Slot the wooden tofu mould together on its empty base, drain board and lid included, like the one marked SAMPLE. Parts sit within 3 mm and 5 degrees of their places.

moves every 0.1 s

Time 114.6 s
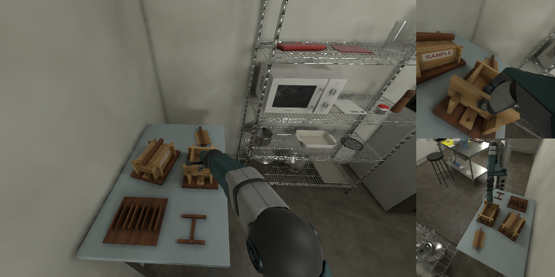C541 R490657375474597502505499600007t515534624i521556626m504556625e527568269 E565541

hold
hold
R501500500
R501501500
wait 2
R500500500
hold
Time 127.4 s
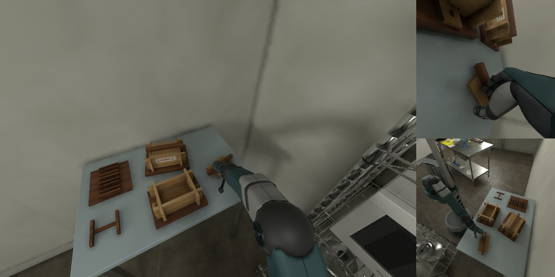C541 R520679386537587534433499574038t515520624i521573626m504573625e534580279 E565541

hold
hold
hold
R501498500i500500499
R501492500
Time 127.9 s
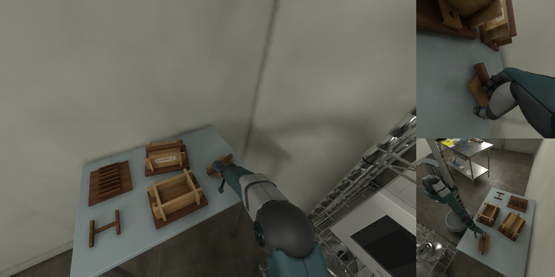C541 R520679385536587533433499574038t515520624i521573626m504573625e534579278 E565541

R501483500499500500500
R501476499
R500476499i500500501
R500481500
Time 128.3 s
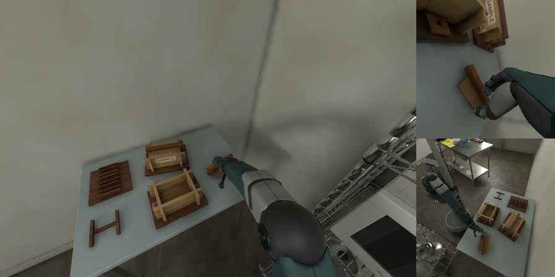C541 R520669385536587533433500574038t515520624i521573625m504573625e534575275 E565541

R500487500
R501492500
R501495500
R500498500
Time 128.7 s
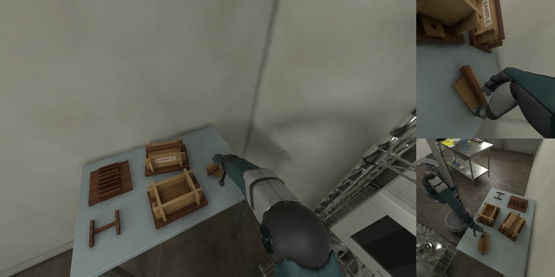C541 R521666385537587533433500574038t515520624i521573626m504573625e535573274 E565541

hold
hold
hold
R500495500
R500488500
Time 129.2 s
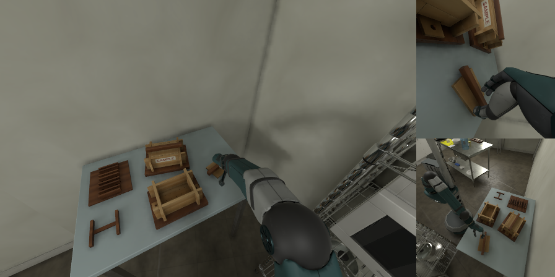C541 R520665385537587533433500574038t515520624i521573626m504573625e535572274 E565541

R500480500
R501474499
R501471500
R500471500
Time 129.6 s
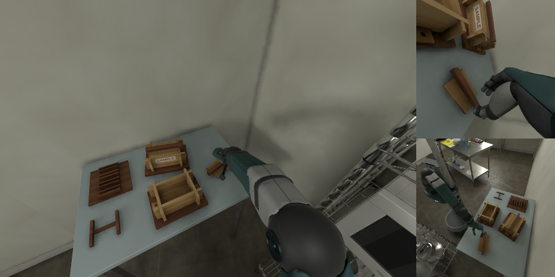C541 R521654385537587533433500574038t515520624i521573626m504573625e535568271 E565541

R500475500
R500480500
R500486500
R500492499
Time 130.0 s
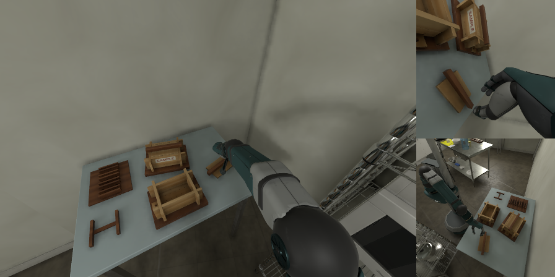C541 R520646385537587533433500574038t515520624i521573626m504573625e536564268 E565541

R501496500
hold
hold
hold
hold
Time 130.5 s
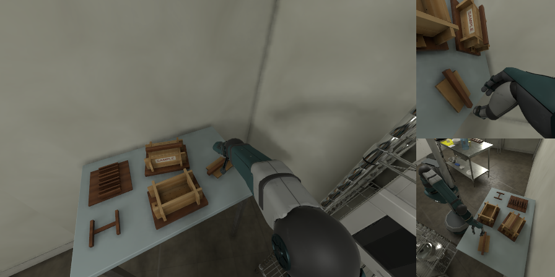C541 R521645385537587533433500574038t515520624i521573626m504573625e536564268 E565541

B504500500
B508500500
R501500500 B507500500
hold
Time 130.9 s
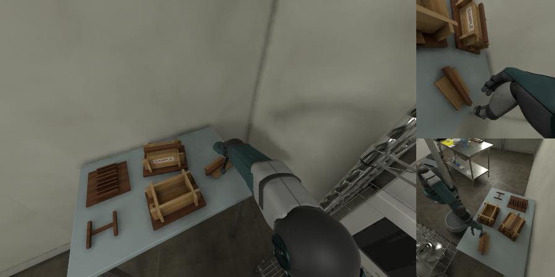C541 R520646385536587533433500574038t515520624i521573626m504573625e535564268 E565541

hold
hold
hold
hold
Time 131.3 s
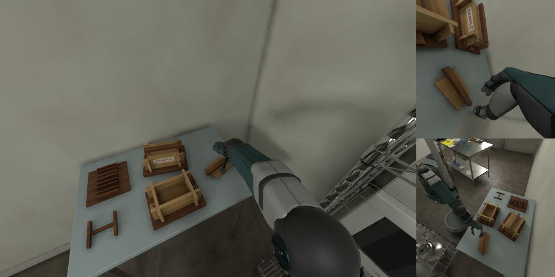C541 R520645385537587533433500574038t515520624i521573626m504573625e535564268 E565541

hold
R498500505
R496501511
R492504518500499500500
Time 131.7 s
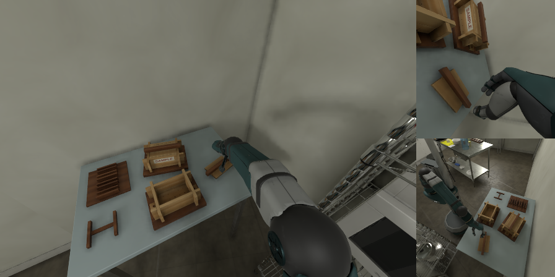C541 R520646387536587533433500574038t515520624i521573626m504573625e535566270 E565541

R489507524
R489517525500499500500
R491526522
R495530513
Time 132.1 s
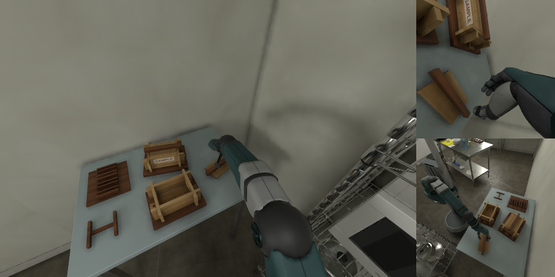C541 R515654398536587532432501573038t515520624i521573626m504573625e533579278 E565541

R498530504
R499526499
R500521499
R500514500
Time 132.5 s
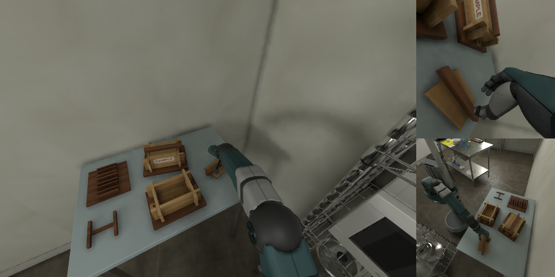C541 R515665398536587533432500573038t515520624i521573626m504573625e532585281 E565541

R500508500
R500504500
hold
hold
R500499499
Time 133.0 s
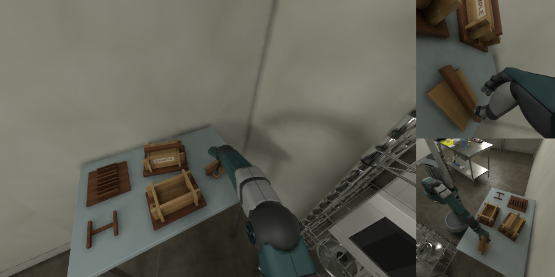C541 R515666399536587533432500573038t515520624i521573626m504573625e532586281 E565541

hold
hold
hold
R500505500
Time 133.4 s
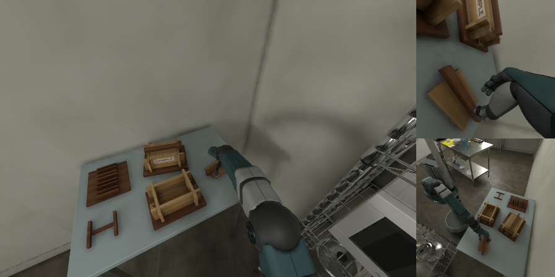C541 R515666398536587533432500573038t515520624i521573626m504573625e532586281 E565541

R501512500501500500500
R501517500
R500520500
R500521499
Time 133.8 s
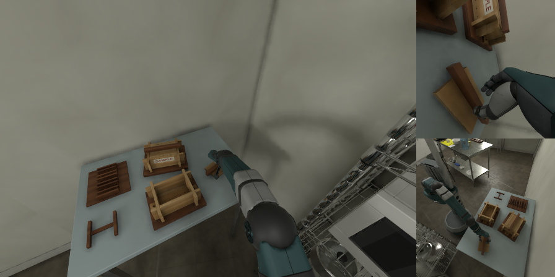C541 R515674399536587534432500573038t515520624i521573626m504573625e532590283 E565541

R500519500
R500514500
R500509500
R500504499
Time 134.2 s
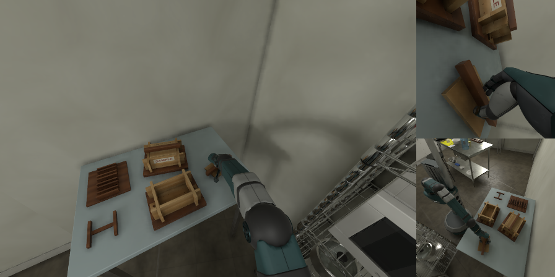C541 R515680399536587534432500573038t515520624i521573626m504573625e532593284 E565541

hold
hold
R500500500
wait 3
Rt501512500i500487500m500488500
hold
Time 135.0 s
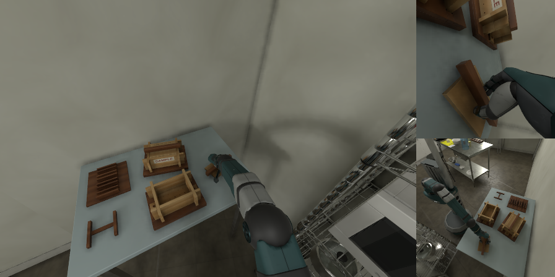C541 R515680399536587534432499573034t515522625i521571626m504571625e532593284 E565541

Rt500512500i500486499m500488500
Rt500504500i500493499
Rt500502499i500496499m500499500
Rt501509497i500493498m500499499
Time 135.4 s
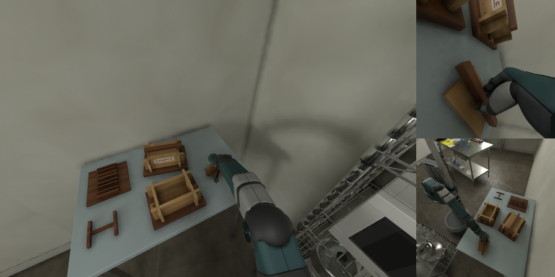C541 R515680399536587534432499573017t515529625i521561626m504561626e532593284 E565541

Rt502516494i499490496m500497497
Rt502518494i499488496m500495498
Rt502518495i499487496
hold
Rm500495498
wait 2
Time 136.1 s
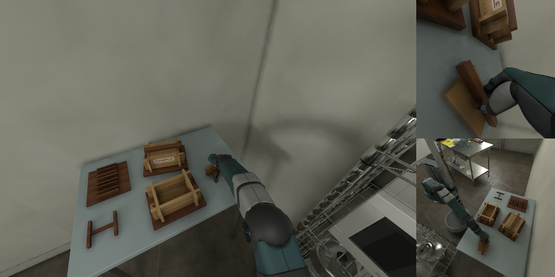C541 R515680399536587534432499573015t515531624i521560626m504561625e532593284 E565541

R500493500
R500485500
R500474500
R501465499
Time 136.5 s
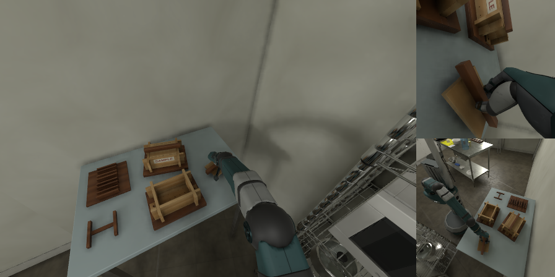C541 R515674399536587534432499573015t515531624i521560626m504561625e532590282 E565541

R501457499
R500453500
R500455500
R500460500
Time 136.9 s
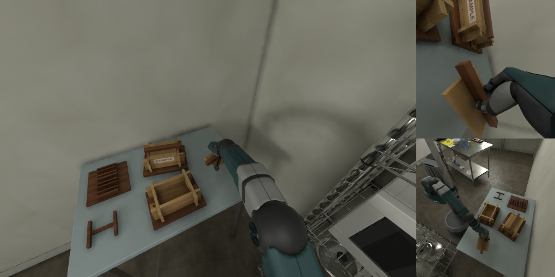C541 R515655398536587534432499573015t515531624i521560626m504561625e533581279 E565541

R501467500
R501475500
R500483500
R500489500
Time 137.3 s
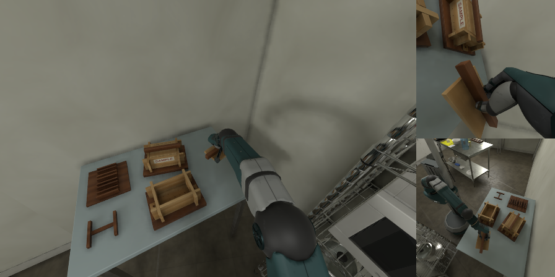C541 R515644399536587534432499573015t515531624i521560626m504561625e533577277 E565541

R500494499
hold
hold
hold
hold
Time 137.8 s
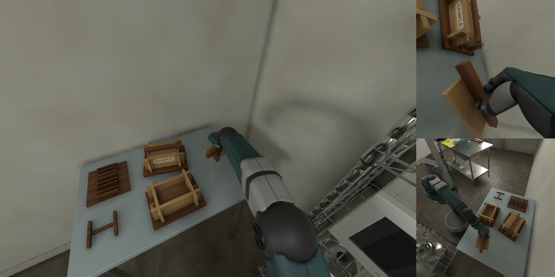C541 R515643398536587534432500573015t515531624i521560626m504561625e533577276 E565541

B498500499
B492500497
B483500494
B473500491
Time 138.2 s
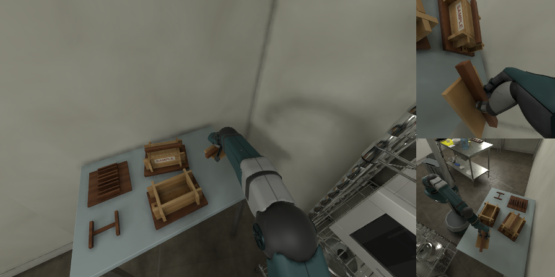C541 R515643398536587534432499573015t515531624i521560626m504561625e534577277 E565541

B464500488
B457501485
R500499500 B450501482
B444501481
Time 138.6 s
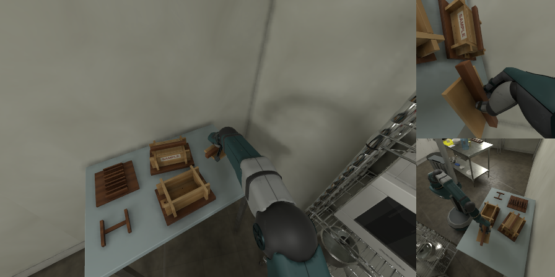C541 R515643398536587534432499573015t515531624i521560626m504561625e535577278 E565541

B438501480
R500499499t501517494i500487495 B435501478
B432501477
B430502476
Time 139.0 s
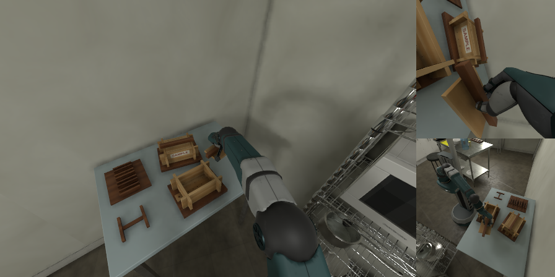C541 R515643398536587534432499573015t515530624i522560626m504561625e536577278 E565541

B430502475
B432502477
B434501479
B438501480
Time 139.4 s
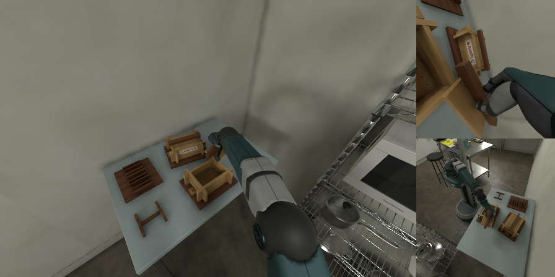C541 R515643398536587534432500573015t515530624i522559626m504561625e536577278 E565541

B443501480
B449501482
R501500500 B455501485
B463501488
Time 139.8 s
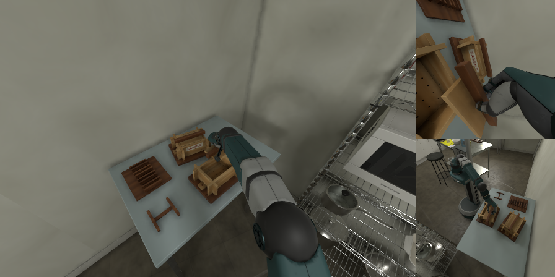C541 R515643398536587534432500573015t515530624i522559626m504561625e535577278 E565541

B471500491
B480500495
B490500496
hold
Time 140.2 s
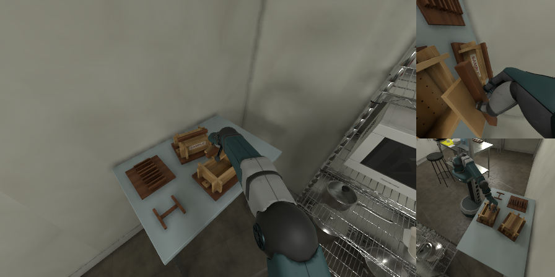C541 R515642398536587534432500573015t515530624i522559626m504561625e534577277 E565541

hold
hold
hold
B499500500
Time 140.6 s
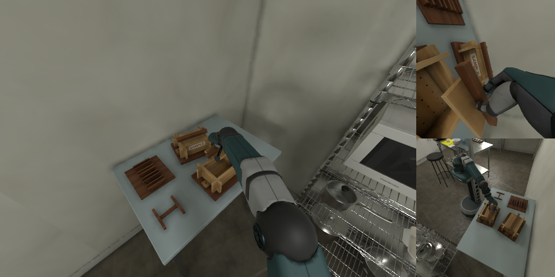C541 R515643398536587534432500573015t515530624i522559626m504561625e533577277 E565541

B491500500
B479500500
B472500500
Rt503517495 B476500501
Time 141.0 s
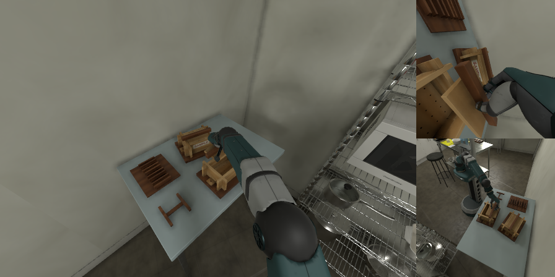C541 R515643398536587534432500573015t515530624i522559626m504561625e533577277 E565541

hold
hold
hold
hold
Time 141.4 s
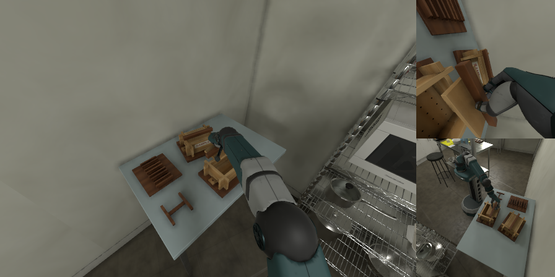C541 R515643398536587534432500573015t516530624i522559626m504561625e533577276 E565541

hold
hold
R502500499
R504500494
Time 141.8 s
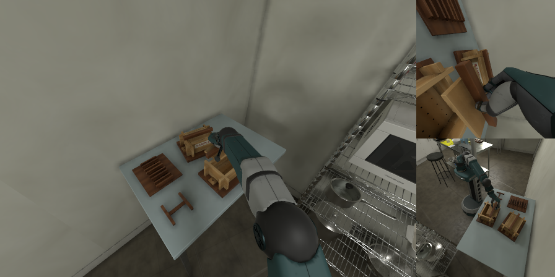C541 R515643398536587534432500573015t516530624i522559626m504561625e533577276 E565541

R509501489501501500500
R515504483502501500500
R519508479502501499500
R516513481501501499500
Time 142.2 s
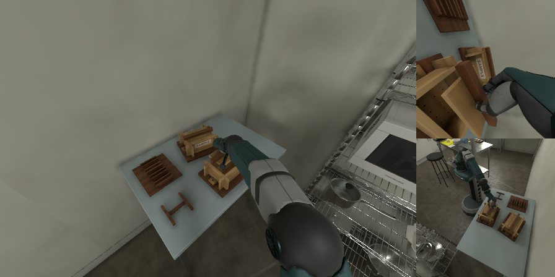C541 R521645392537586536433498574015t516530624i522559626m504561625e536569272 E565541

R511516487501501500500
R506514494
R503510498
hold
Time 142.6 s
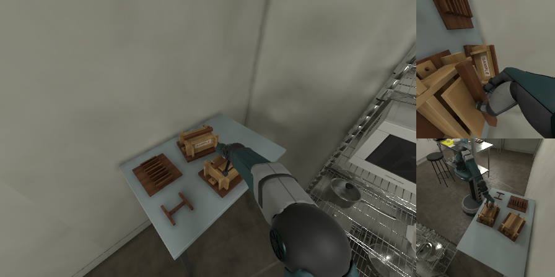C541 R524651388537585536434497575015t516530624i522559626m504561625e537567271 E565541

hold
hold
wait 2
R500503500
R499506500
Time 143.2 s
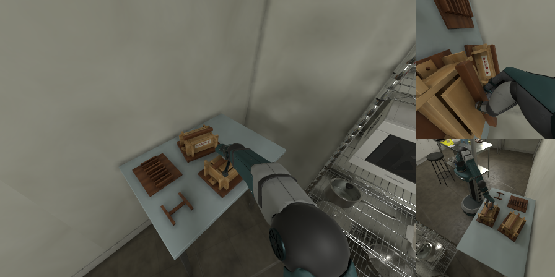C541 R524652388537586536434498575015t516530624i522559626m504561625e537568271 E565541

R499507500
R500506500
R500505499
R500504499
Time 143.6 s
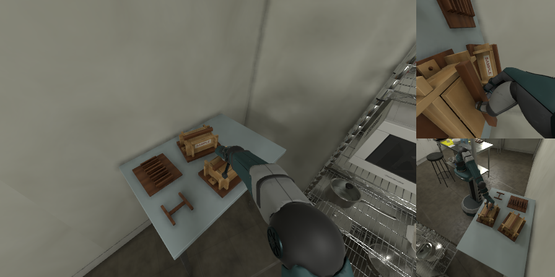C541 R524655388537586536434498575015t516530624i522559626m504561625e536569272 E565541

R500504500
R501505500
R501505500
R500504499
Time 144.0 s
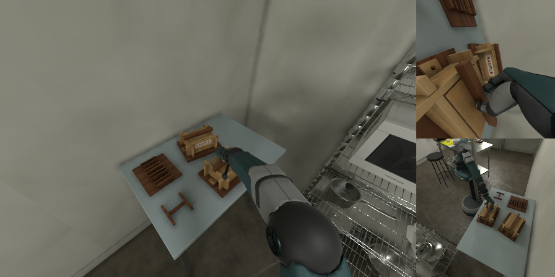C541 R524657389537586536434498575015t516530624i522559626m504561625e536570272 E565541

hold
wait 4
R500501500
R500502500
R500503499
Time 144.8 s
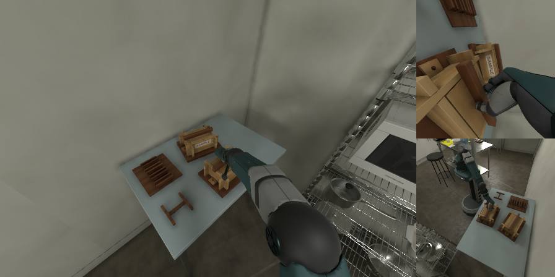C541 R524657389537585536434497575015t516530624i522559626m504561625e536570273 E565541

R500504500
R500504500499500500500
hold
hold
R500500499
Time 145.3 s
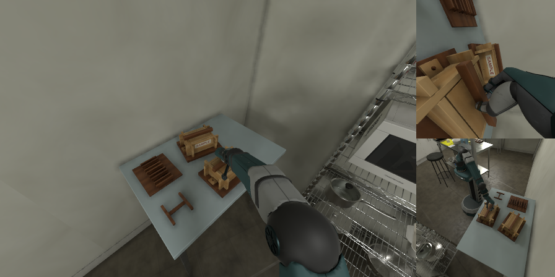C541 R523658389537586536434497575015t515530624i522559626m504561625e536570273 E565541

R500495500
R500491500
R501488500
R501489499
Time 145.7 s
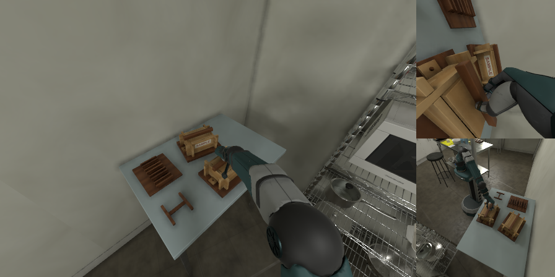C541 R523654388537586535434498575015t516530624i522559626m504561625e536569272 E565541

R500492500
R500495500
hold
hold
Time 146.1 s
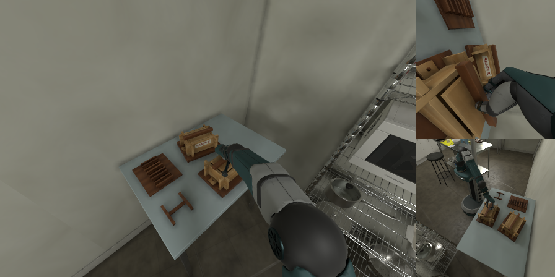C541 R524652388537586535434498575015t516530624i522559626m504561625e536568271 E565541

hold
R500502500500501501500
R500504500
R501504500
R501504500
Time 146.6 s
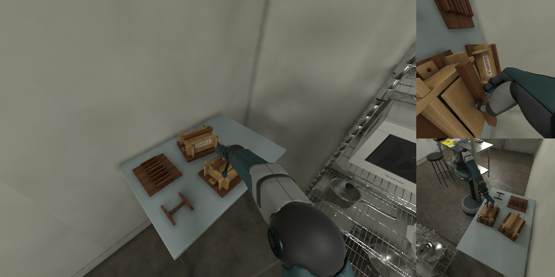C541 R524654389537586535434497575015t516530624i522559626m504561625e536569272 E565541

R500505500499500500500
R500505500
R500504499500500500500
R500503499
